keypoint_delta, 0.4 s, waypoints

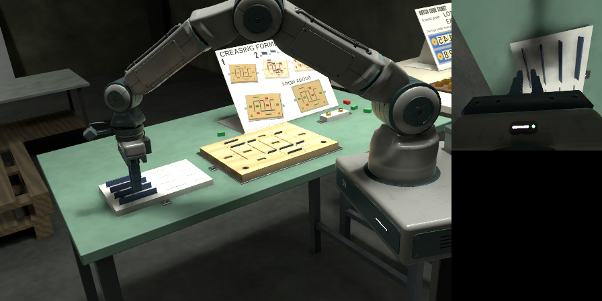R -264 461 955, -4 100 -2, -39 0 92, 16. Base. Camera 517, -4 38 92, 100 10 0

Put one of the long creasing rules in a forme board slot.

R495515497512501506505501503 B500500500
